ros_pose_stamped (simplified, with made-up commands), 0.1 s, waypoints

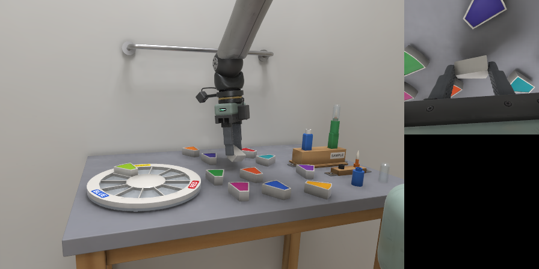R 587 154 835, -11 -7 -99, 71 -70 -3, 50. Camera -70 452 1009, 94 -30 -19, -30 -95 2
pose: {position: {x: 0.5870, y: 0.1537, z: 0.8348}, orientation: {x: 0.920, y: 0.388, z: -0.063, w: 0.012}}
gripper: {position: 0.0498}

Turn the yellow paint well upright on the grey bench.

pose: {position: {x: 0.5906, y: 0.1489, z: 0.8357}, orientation: {x: 0.882, y: 0.456, z: 0.114, w: -0.039}}
gripper: {position: 0.0399}
